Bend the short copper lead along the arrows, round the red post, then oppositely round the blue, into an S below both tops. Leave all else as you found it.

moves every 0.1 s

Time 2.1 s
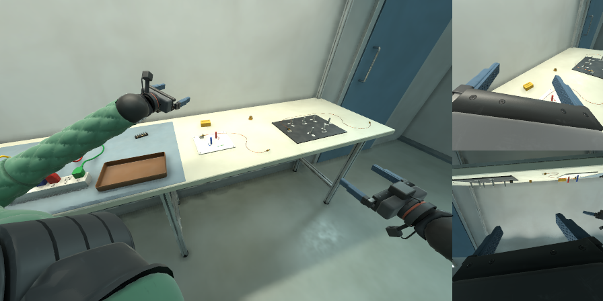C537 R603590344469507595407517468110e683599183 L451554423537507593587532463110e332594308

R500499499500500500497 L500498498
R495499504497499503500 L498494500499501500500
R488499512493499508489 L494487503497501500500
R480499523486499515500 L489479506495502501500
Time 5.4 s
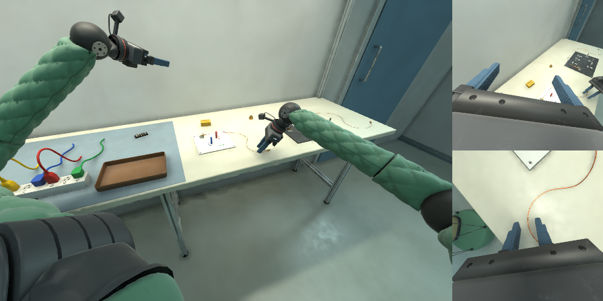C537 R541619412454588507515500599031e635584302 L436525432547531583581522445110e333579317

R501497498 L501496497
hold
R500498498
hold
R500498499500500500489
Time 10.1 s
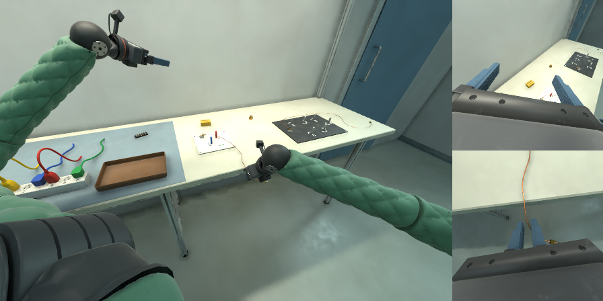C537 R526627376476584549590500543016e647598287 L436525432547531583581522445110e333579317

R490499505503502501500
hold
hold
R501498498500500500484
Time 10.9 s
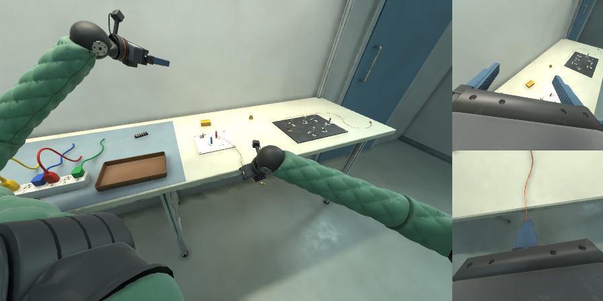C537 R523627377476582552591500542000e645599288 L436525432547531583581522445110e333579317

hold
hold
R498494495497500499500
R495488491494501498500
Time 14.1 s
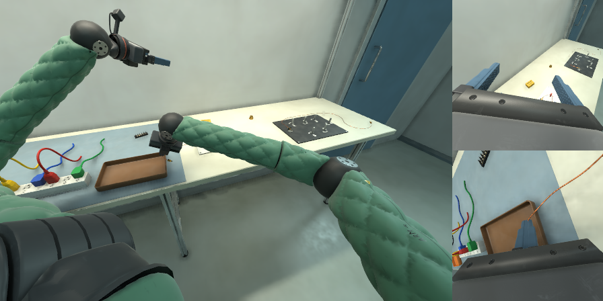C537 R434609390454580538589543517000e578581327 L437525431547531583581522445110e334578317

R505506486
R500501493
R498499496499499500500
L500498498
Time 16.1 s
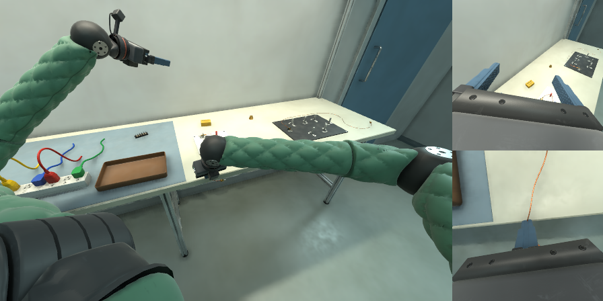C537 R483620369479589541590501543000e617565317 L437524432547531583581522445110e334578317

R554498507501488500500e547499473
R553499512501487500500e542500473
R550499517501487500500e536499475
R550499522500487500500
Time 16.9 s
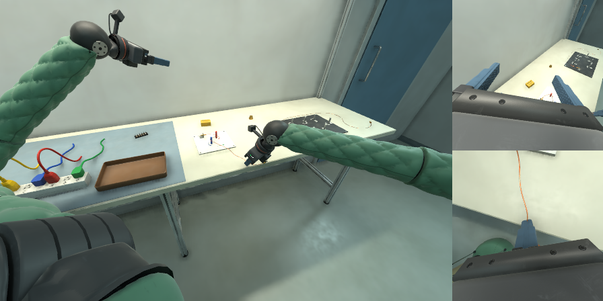C537 R527620390464588530564500577000e646565297 L437524432547531583581522445110e333578317

R533498542500487500500
R527498544500487500500
R523499546501487500500
R518499547501488500500e474509520
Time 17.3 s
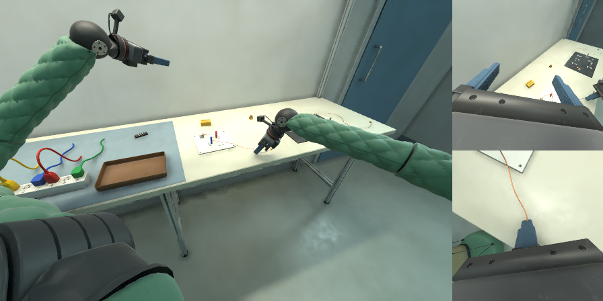C537 R538620410458588521547501588000e643568299 L436524432547531583581522445110e333578317

R513498549501488500500e465508526
R509497551501488500500e456508531
R504499552501487500500e447507534
R499499551502488500500e440505535
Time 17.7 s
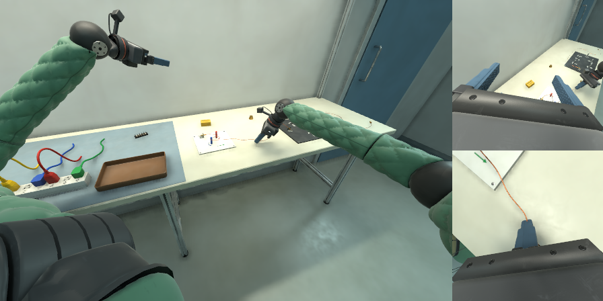C537 R540620433453587513528501596000e627571311 L437525432547531583581522445110e333579317

R495498549502489501500e432502536
R492499542501491500500
R493499531501494500500
R495498520501496499500
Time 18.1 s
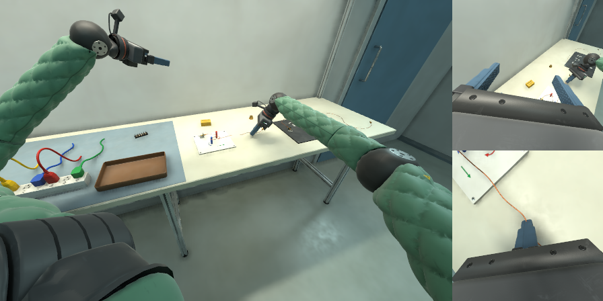C537 R537620449450586506514501599000e602570322 L437525431547531583581522445110e334578317

R499498509
hold
hold
R503498499 L501498498
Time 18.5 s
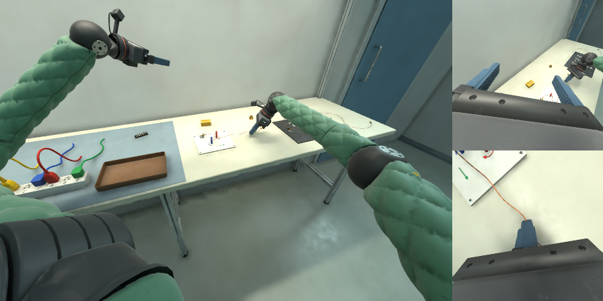C537 R536620451450586506513501599000e596570325 L437524431547531583581522446110e334578317

R503498499501501499540
R502498499501501499540
R501498499500501499540
R501496498500501500540 L500498498
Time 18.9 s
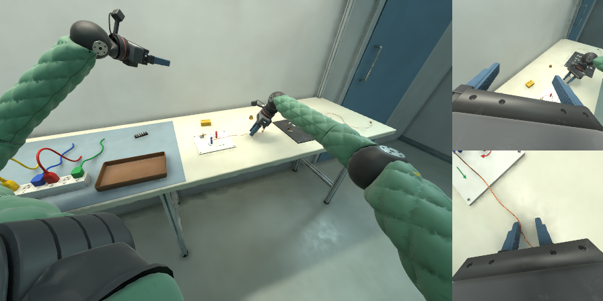C537 R536620451450587506513500599042e596570324 L437525431547531583581522445110e333578317

R499493497500500500540
R499488497500501499540
R498481498500503499539 L500498498
R500474497500507499500
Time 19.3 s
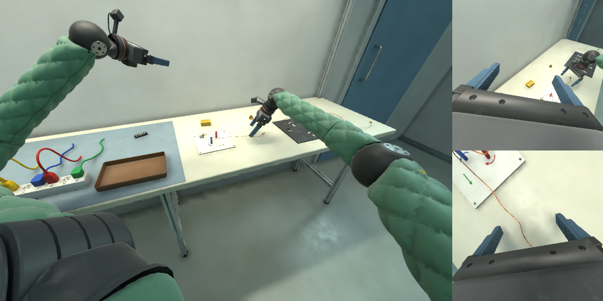C537 R536615451451587508517501599110e598568324 L437525431547531583581522445110e333579316

R502466495500512498500e508481499
R503460492499515498500e512475498
R502459490499516498500
R502460487499516497500
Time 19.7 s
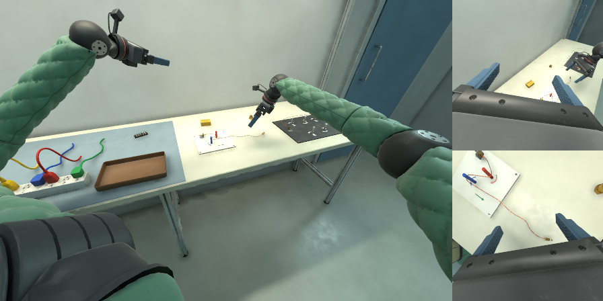C537 R537598448458589517539500592110e607557321 L437524431547531583581522445110e333579317

R502464486499514498500
R502473487500511499500
R501482490500508499500
R501489494 L500498499
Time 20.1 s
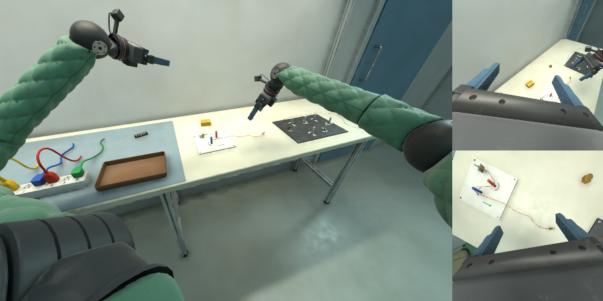C537 R537588444463590523553500585110e615549318 L437524431547531583581522445110e333578317

hold
hold
hold
R500498498500500500500
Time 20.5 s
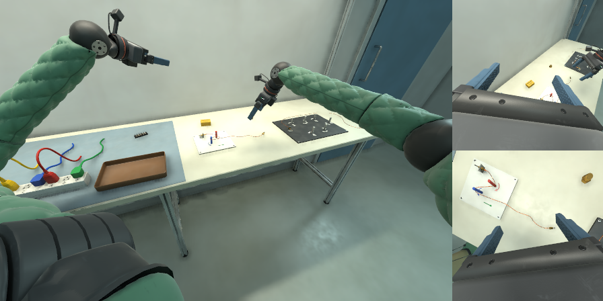C537 R537588444463590523552500585110e615549318 L437524431547531583581522445110e333578317

hold
hold
hold
L501498498
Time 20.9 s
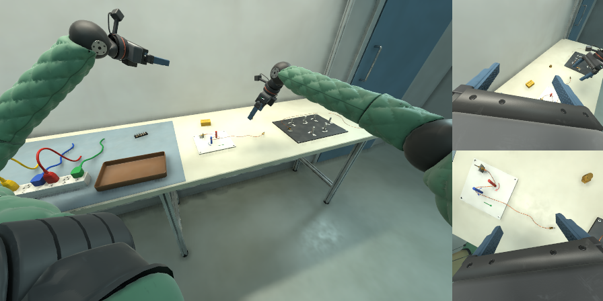C537 R537588444463590523553500585110e615549318 L437524431547531583581522445110e333579317

hold
hold
hold
hold
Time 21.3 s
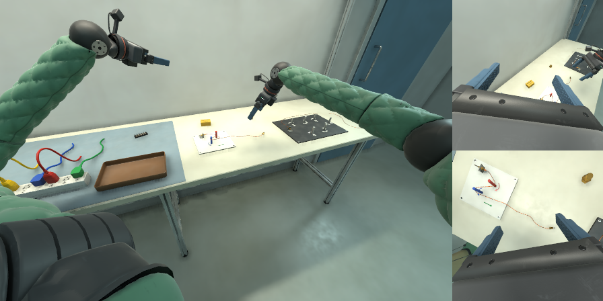C537 R537588444463590523552500585110e615549318 L437524431547531583581522445110e333578317

done
